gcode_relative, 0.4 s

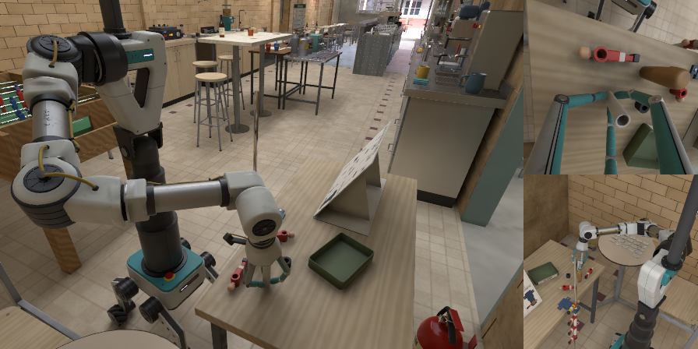R 594 -91 28, -8 27 -96, 21 95 25, 16, tips 0 -16 199, 13 6 199, -11 7 199. Base. Camera 871 -547 661, -48 72 -50, 83 56 2

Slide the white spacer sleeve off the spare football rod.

G91 G1 X-0.3 Y-0.2 Z-1.0 A0.0 B0.0 C0.0 S21.8
M100 (thumb) 0.0 -7.1 1.4
M100 (index) 8.4 5.2 2.4
M100 (middle) -7.9 5.0 2.4
